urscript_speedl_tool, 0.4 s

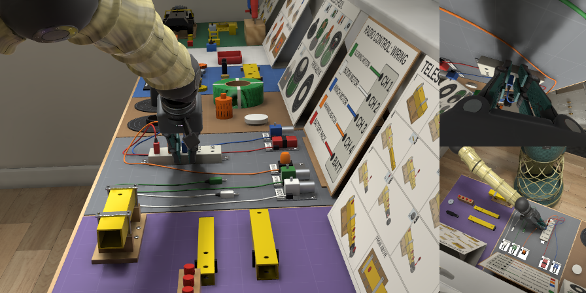R -88 452 1376, -1 79 62, -100 0 -1, 16. Camera 493, -1 31 95, 100 4 0

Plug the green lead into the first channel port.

speedl(in_tool([0.006, -0.028, -0.120, 0.07, 0.43, -0.66]), a=5)
rq_move(219)
